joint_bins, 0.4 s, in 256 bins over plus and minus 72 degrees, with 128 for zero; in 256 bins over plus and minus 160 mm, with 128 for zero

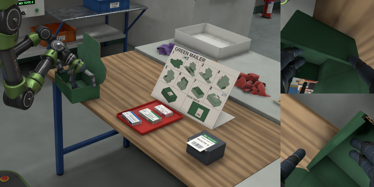R joints -30 5 109 -62 -96 -111, 517 -137 861, 25 -28 -93, -52 77 -37, 79, tips 0 -48 145, 12 48 147, -12 47 147. L joints -5 4 113 11 -70 -148, 560 91 866, 11 -52 -85, 97 25 -3, 79, tips 0 48 146, 12 -48 147, -12 -48 147. Torso joints 564. Base. Camera -458 -1594 1748, 61 65 -46, 75 -65 7

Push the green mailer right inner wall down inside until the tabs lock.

125 122 132 133 151 107 161 128 128 128 128 128 128 128 128 128 128 128 128 128 128 128 161 128 128 128 128 128 128 128 128 128 128 128 128 128
